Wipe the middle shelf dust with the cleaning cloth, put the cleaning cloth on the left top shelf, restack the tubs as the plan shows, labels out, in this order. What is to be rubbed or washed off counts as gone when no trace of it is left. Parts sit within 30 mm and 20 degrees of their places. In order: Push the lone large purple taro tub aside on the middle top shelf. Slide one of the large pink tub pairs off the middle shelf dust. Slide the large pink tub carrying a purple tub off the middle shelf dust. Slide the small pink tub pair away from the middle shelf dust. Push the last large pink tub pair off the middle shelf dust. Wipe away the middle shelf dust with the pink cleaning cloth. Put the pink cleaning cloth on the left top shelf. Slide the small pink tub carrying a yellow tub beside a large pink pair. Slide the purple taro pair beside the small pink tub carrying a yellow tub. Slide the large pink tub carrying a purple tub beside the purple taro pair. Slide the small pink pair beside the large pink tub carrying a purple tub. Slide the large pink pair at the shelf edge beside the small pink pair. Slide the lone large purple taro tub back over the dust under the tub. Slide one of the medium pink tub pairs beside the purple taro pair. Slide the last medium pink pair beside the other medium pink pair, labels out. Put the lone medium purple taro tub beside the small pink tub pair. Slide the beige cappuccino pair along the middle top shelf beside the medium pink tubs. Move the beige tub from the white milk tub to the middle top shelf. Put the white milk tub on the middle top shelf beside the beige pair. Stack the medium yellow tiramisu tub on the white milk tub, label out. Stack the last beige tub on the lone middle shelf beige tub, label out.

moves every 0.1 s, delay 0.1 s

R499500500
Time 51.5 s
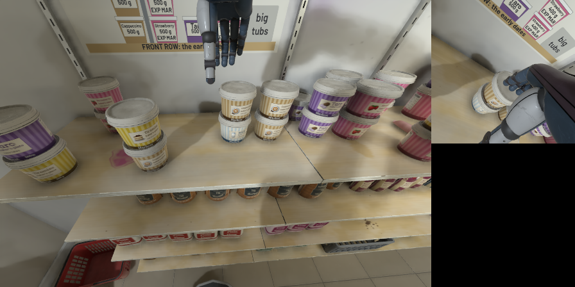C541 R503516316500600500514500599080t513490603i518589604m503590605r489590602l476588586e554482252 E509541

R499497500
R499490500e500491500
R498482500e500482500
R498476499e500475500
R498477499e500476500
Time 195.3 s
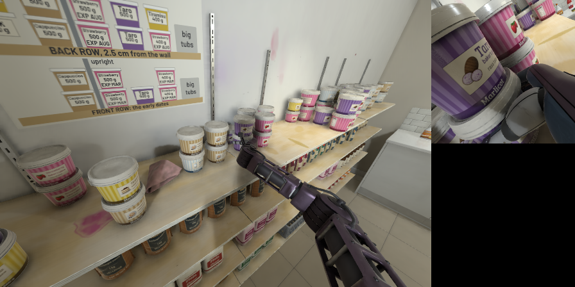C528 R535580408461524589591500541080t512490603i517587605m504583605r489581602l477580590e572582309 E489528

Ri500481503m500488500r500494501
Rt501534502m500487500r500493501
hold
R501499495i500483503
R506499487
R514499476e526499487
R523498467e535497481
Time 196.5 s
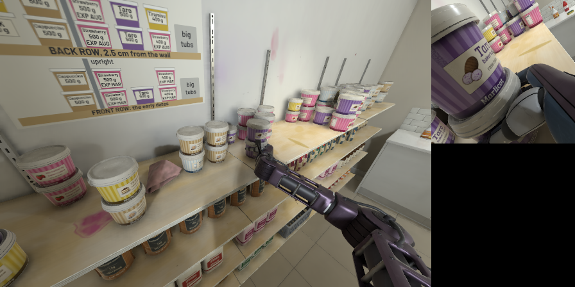C528 R549580391461524589591499541079t513492604i517585605m504582605r489580602l477581589e591582297 E489528

R521499474
R513499483t500534502i500483503
hold
R500499497
hold
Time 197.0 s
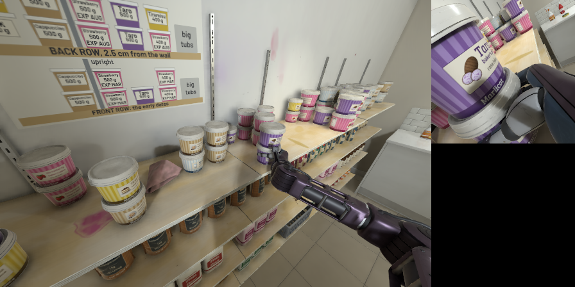C528 R558580381461524589592500540079t513492604i517585605m504582605r489580602l477581589e600579288 E489528

hold
B501499500
B503494500
B505487500
B508479500
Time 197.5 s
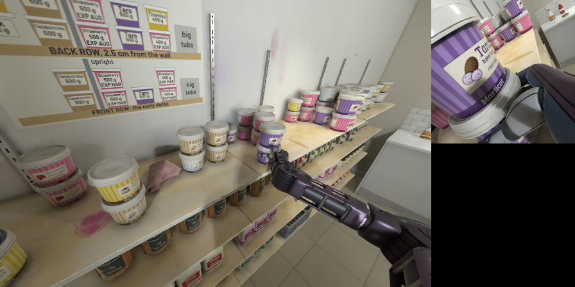C528 R558580381461524589592499540079t512492604i517585605m504582605r489580602l477581589e601579288 E489528

B511472500
B514466500
B517460500
B519455500
R499499500500500500500 B521450501
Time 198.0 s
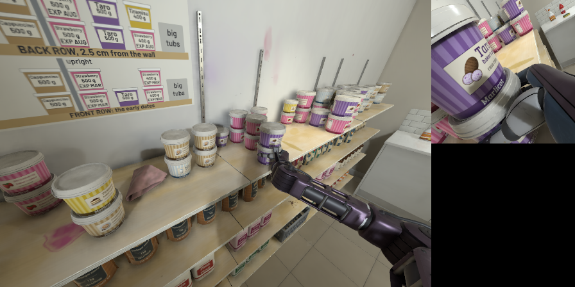C528 R558580381461524589592500540079t512492604i516585605m503582605r489580602l477581589e601579288 E489528

Rt500533502i501484503r501495500 B522446501
B523443500
B524441500
B526439500
B526439500
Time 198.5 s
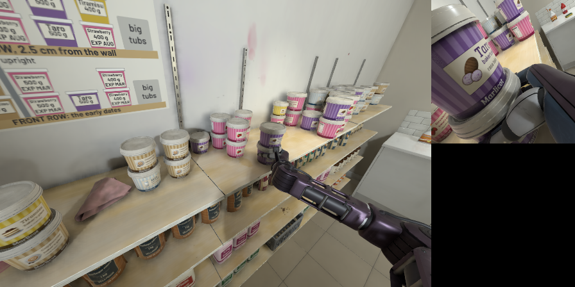C528 R558580381461524589592500540079t512492604i517585605m504582606r489580602l477581589e601579287 E489528

B525438500
B524440501
B524442501
B523446500
B521448500
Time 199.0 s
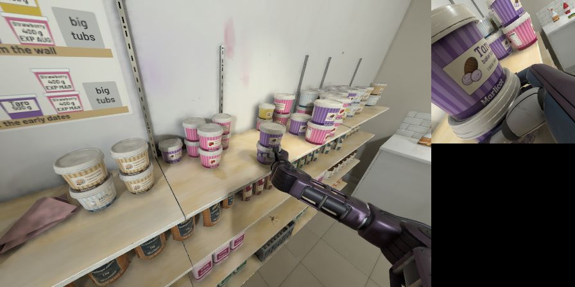C528 R558580381461524589592500540079t512492604i517585606m504582606r490580602l477581589e600579287 E489528

B519453500
B517458500
B515464500
B512471500
B510477500
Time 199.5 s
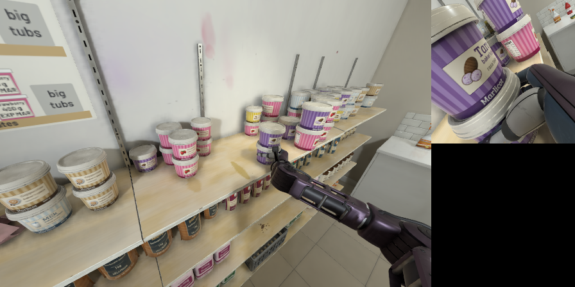C528 R557580381461524589592500540079t512492604i517585606m504582606r490580602l477581589e599579287 E489528

B507484500
B504491500
hold
Rt501532502r500496501
hold
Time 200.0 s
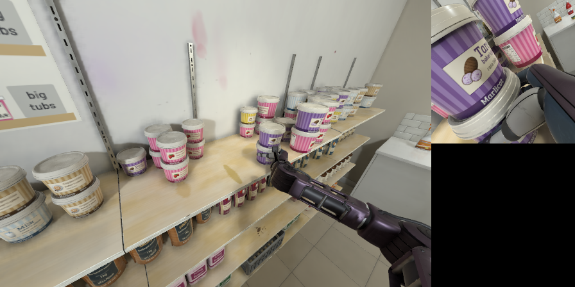C528 R557580381461524589592500540079t512492604i517585606m504582606r490580602l477581589e600579287 E489528

hold
hold
R493499504500499500500
R486499510500498500500
R477499520500496500500
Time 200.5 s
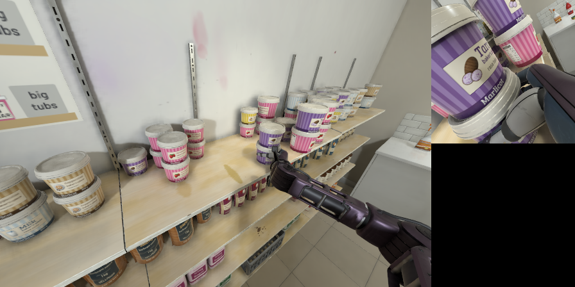C528 R557580383461524589591500540079t512492604i517585605m504582606r489580603l477581589e600579288 E489528

R472499528500496500500
R470499533500496500500
R471499533500496500500e471503525
R472499532500496500500e471501523
R473499532500497499500e470499522
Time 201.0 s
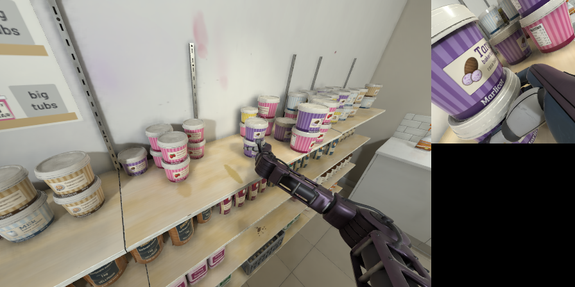C528 R544580396455524586589500546079t512492604i517585605m504582606r489580603l477581589e588583298 E489528

R473499532500497500500e468498521
R472499532500497500500e466496521
R472499532500497500500
R472499532500497499500
R473499532500497500500
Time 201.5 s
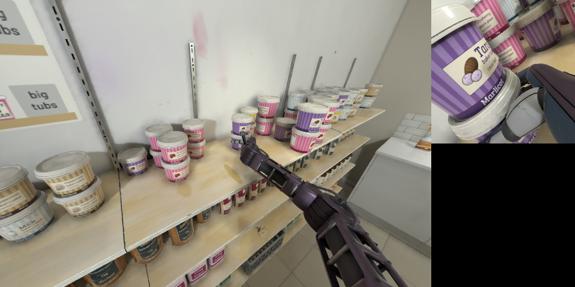C528 R531580412450524583586500551079t512492604i517585605m504582606r489580603l477581589e572581308 E489528

R474499530501497500500t502531503i499485503
R479499523501498500500
R484499516
R491499508
R496499502500500500500
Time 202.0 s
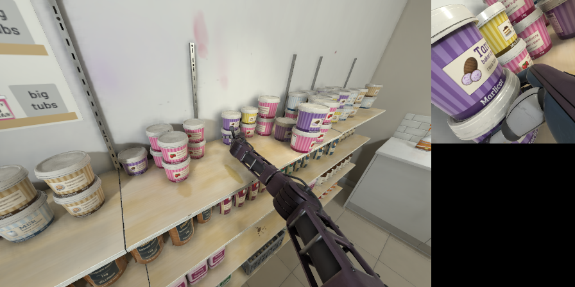C528 R522580424447524581584500554080t512491604i516586605m504582606r489580603l477581589e554578315 E489528

hold
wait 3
R500500499
hold
hold
R498500499
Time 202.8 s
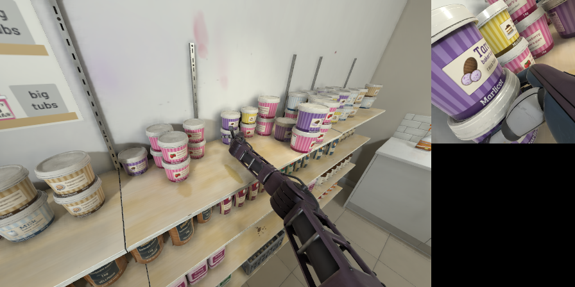C528 R521580425447524581584500555080t512491604i517585605m504582606r489580603l477581589e552577315 E489528

R496500500
hold
hold
hold
R495499500
R494499500
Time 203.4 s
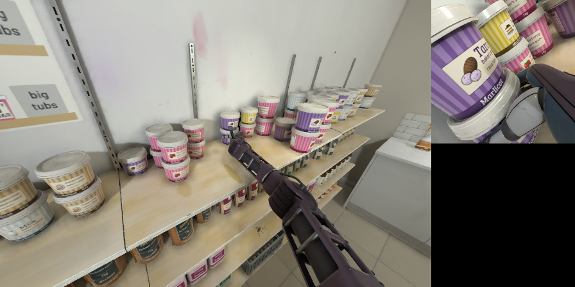C528 R521580425447524582584500554080t512491604i517585605m504582606r489580603l477581589e550577316 E489528

R493499500
R494500500
hold
Rt501531503i501485503m500489501r499496500
hold
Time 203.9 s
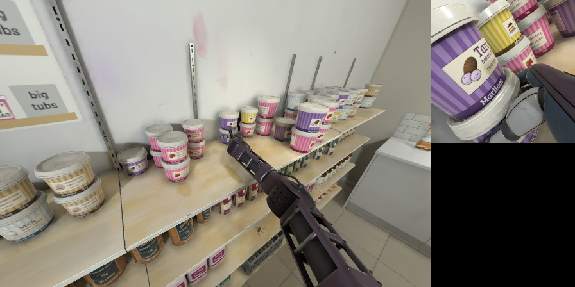C528 R520580426447524582584500554080t513491604i517585605m504582606r489580603l477581589e549577316 E489528

R496499499
hold
R497499499
R500499499
R503499498
R504499498
R505499498
hold
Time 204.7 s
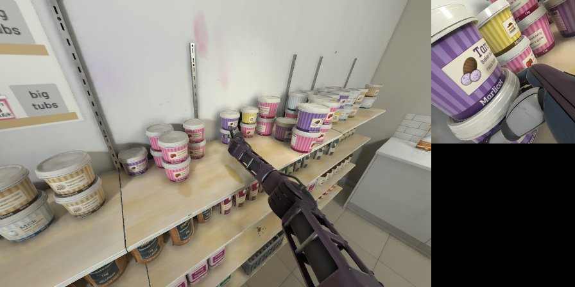C528 R521580425447524581584500555080t513491604i517585605m504581607r489579603l477581589e551577315 E489528

hold
Ri499486503r501498500
hold
Rt500523503i499490502m500492500
Rt500508502i500497501m500497500r500499500
Rt500499499i501501499m500501500r499501500l500501500
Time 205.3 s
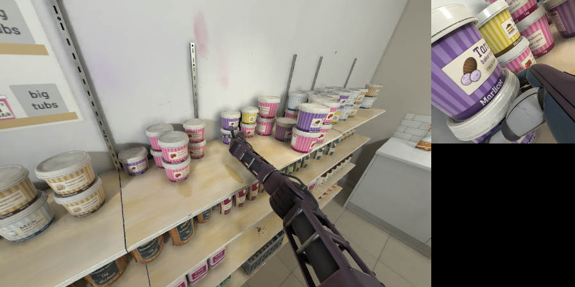C528 R522580425447524581584500555080t513490603i517585606m504581607r489579603l477581589e552577315 E489528

Rt500497498i501503499m500504500r499504500l500503499
Rt500495498i500506498m500506500r499506500l500504498
Rt500495497i500509496m500511497r500513497l500511493
Ri500509496m500510497r501512497l500509495
Rt500501500m500507497r501509497
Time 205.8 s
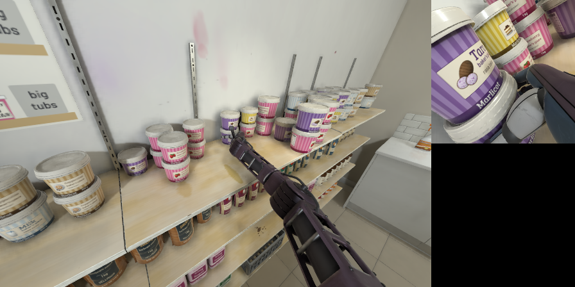C528 R522580425447524581584500554080t513484601i518589604m504587606r488586602l477586587e552577315 E489528

Rt500502501i500503498r501504499l499504497
Ri500503498l500501499
Rm500501499
hold
hold
R503498492e513500498
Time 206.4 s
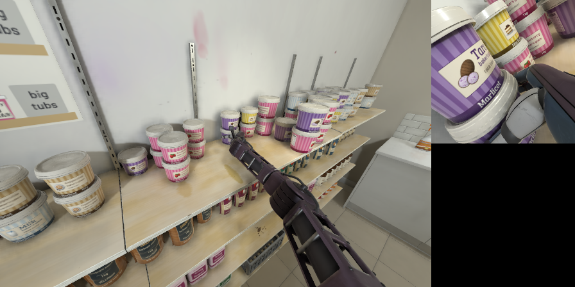C528 R522580425447524581584500555080t513485601i517591603m504595603r490595600l477592583e551577315 E489528

R509497483
R517493472499500499500
R523489463499500498500t500496498i500509495m500505497r500505497l500505496
R528486455t501489494i500517488m500512492r500514490l498512489
R531487449t501486490e558500473
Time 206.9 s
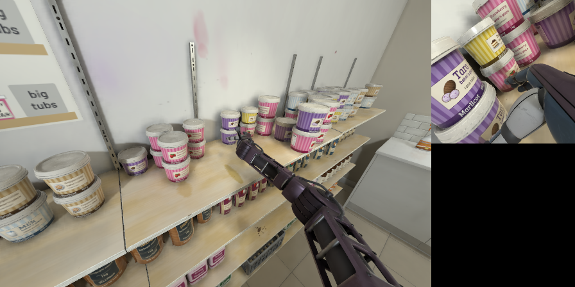C528 R529577414448525582584499554080t513483600i517594602m504597601r490597598l477595581e565579312 E489528

R532489446t500489492i500511491m500510493l498508492e558497468
R532491446500499500500m500505496r500504497e554494465
R531493448t499498497e549495462
R529494451501499501500t500499499r500501499e544490462
R523496460e534491467
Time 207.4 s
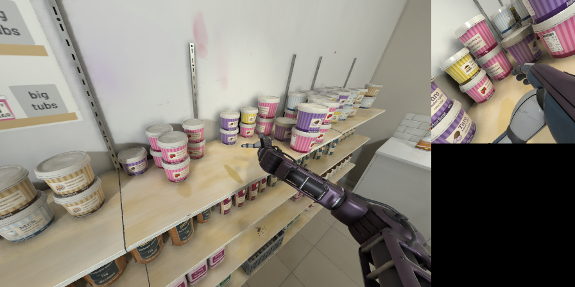C528 R545573390448525581584499554080t513470591i517609591m504609593r489609589l475604571e591578297 E489528

R516497471
R507498485
hold
hold
hold
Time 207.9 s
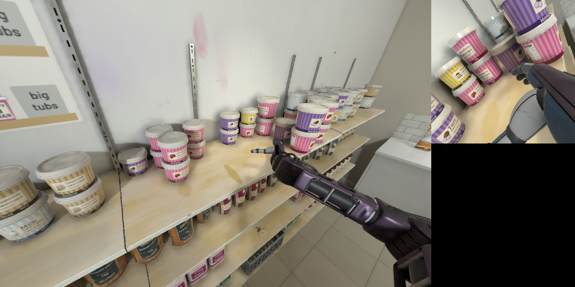C528 R551572381447524581584499555080t513470591i517609591m504609593r489610589l475604571e601576288 E489528

hold
B501497495
B504488481
B508478463
B510471452
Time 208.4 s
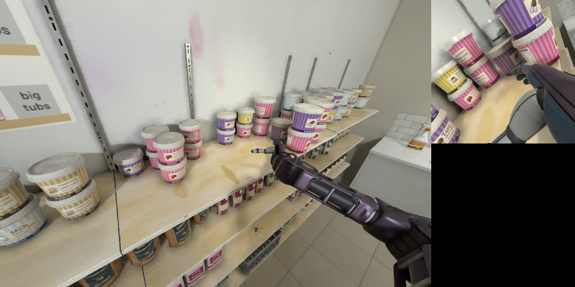C528 R551572381447524581584499555080t513470591i517609591m504609593r489610589l475604571e602576289 E489528

B509472454
B507480468
R495498496500500500500
hold
hold
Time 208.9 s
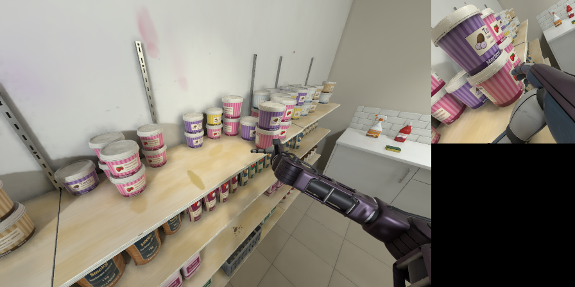C528 R549573380447524581584500555080t513470591i517609591m504609593r489610589l475604571e598576287 E489528

hold
R506501501
hold
hold
hold
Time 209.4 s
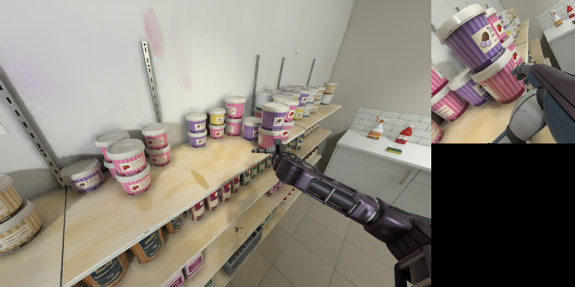C528 R551573381447524581584500555080t513470591i517609591m504609593r489610589l475604571e601576287 E489528

hold
hold
hold
hold
Re497513499
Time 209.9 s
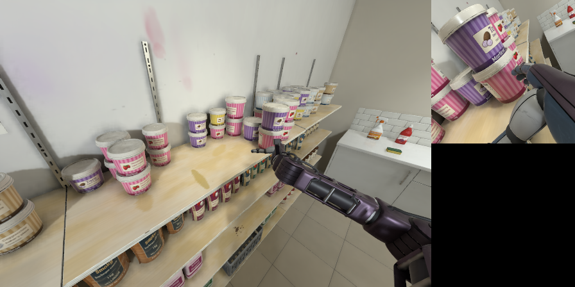C528 R551572381447524581584500555080t513470591i517609591m504609593r489610589l475604571e602576287 E489528

R498499499e494523499
Re490529500
Re489528500
Re486531500
Re482533500
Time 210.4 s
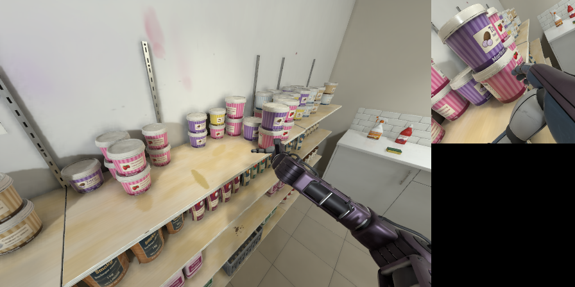C528 R551572381447525581584500555080t513470591i517609591m504609593r489610589l475604571e598585287 E489528

Re478534501
Re475534502
Re471534502
Re467532503
Re463531503
